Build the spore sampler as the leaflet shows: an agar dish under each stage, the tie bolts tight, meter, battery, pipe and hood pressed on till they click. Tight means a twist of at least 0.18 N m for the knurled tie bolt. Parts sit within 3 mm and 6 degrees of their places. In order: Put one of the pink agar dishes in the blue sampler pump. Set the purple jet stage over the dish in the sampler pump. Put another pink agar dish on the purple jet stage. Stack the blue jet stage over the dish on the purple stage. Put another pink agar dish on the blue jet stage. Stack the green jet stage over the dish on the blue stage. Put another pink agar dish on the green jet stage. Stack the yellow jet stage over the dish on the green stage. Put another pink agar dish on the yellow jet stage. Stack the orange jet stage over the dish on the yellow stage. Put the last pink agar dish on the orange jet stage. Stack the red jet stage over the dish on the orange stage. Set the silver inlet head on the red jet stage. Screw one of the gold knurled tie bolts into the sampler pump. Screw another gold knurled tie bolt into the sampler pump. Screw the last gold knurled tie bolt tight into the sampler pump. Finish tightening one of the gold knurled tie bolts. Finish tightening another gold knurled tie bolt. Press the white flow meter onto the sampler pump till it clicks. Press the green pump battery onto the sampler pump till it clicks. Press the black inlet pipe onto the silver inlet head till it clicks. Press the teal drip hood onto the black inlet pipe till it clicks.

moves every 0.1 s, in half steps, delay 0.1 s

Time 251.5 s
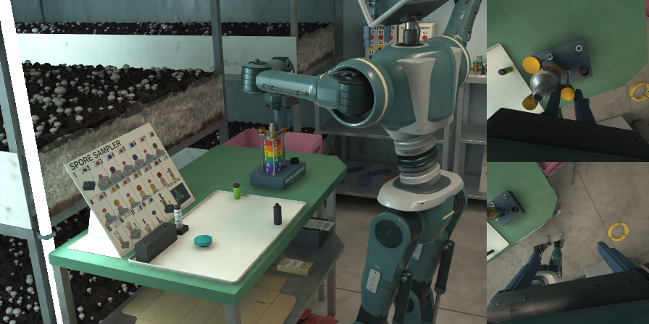C520 R609589785499600499571501570110e681548765 L524652752500600500592500539025e501590680

L498500499499610502500
L497500498499608502500
L497500498499608502500
L497500498500608503500
L497500498500610503500
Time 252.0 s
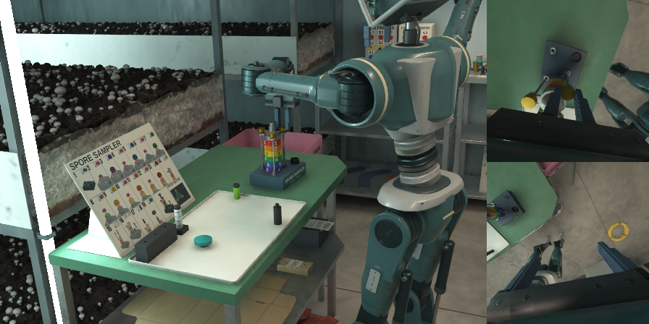C520 R609589785499600499571501570110e681548765 L524652752500600500583500444025e501592680

L496500499500608503500e500496500
L496500499500608503500
L496500499502608501500
L496498499500608500500
L496498499500610500500
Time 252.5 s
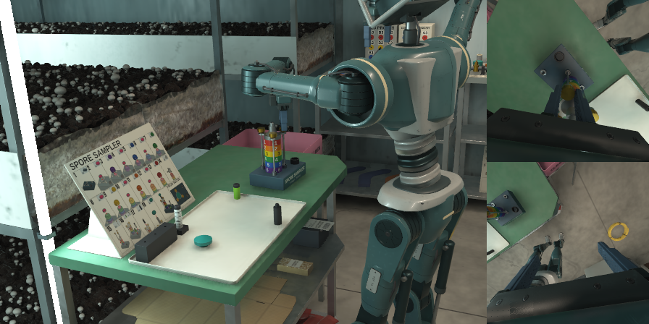C520 R609589785499600499571501570110e681548765 L524652751500600500498500400025e501592680

L494498501502610501500
L494498501502608501500
L496498502502608501500
L496498502502608501500
L496498502502608501500
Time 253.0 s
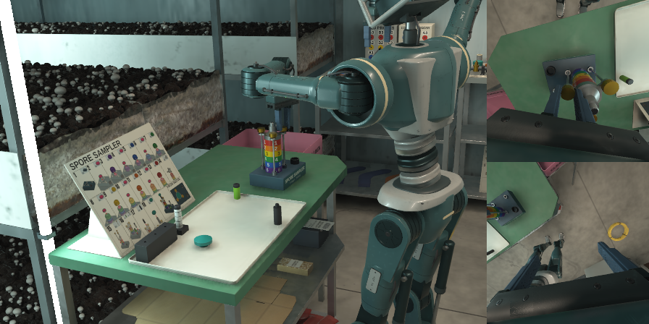C520 R609589785499600499571501570110e681548765 L524652751500600500415500447025e501593679

L496498502502602501510
L496498502502566501507
hold
hold
L502500501500492500500
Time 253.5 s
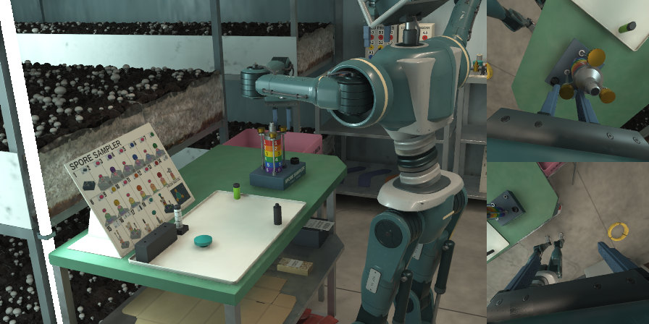C520 R609589785499600499571501570110e681548765 L523652751500600500401500513032e501593679

L502500501500456500500
L500500500500418500500
L500500500500398500500e500492497
L500500500500392500500
L500500500500392500500
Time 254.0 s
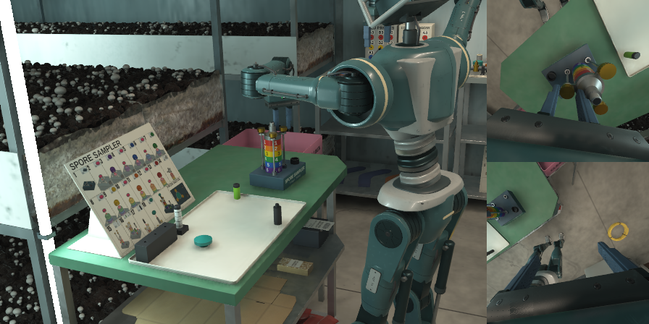C520 R609589785499600499571501570110e681548765 L523652751500600500407500464032e501593679

L500500500500392500500
L500500500501392498500
L500500500501392498500
L500500500500392500500
L500500500500392500500
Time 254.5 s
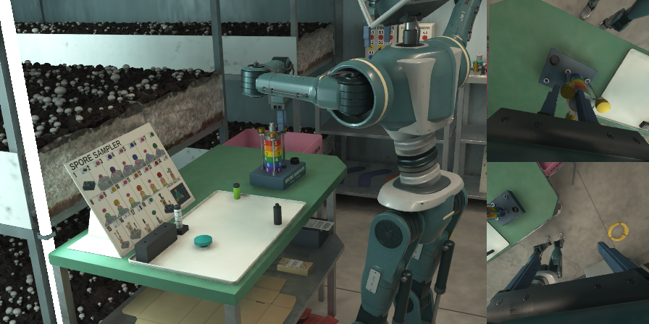C520 R609589785499600499571501570110e681548765 L523652752500600500479500402032e501592679

L500500500500390500500
L500500500500392500500
L500500500500392500500e502488501
L500500500500392500500
L500500500502392501500
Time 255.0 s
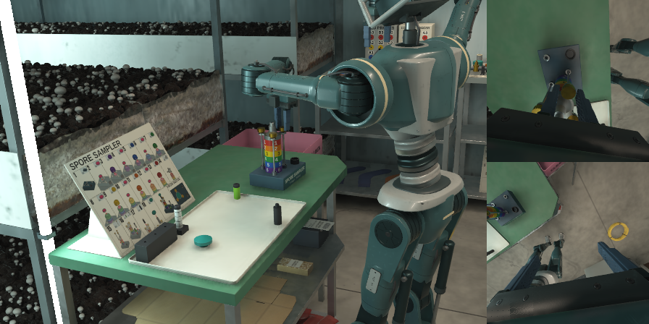C520 R609589785499600500571501570110e681548765 L523652752500600500570500428032e501591680

L500500500502392501500
L500500500501394498500
L500500500501392498500
L500500500500392500500
L500500500500392500500
